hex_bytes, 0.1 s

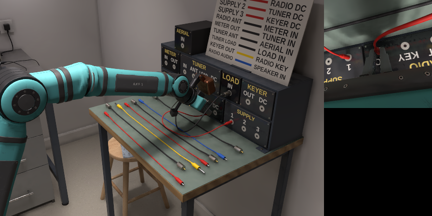R 177 631 1228, 61 68 41, -56 0 83, 10. Camera 688, 0 45 89, 100 1 0

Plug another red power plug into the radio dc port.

800800800800800800FFF
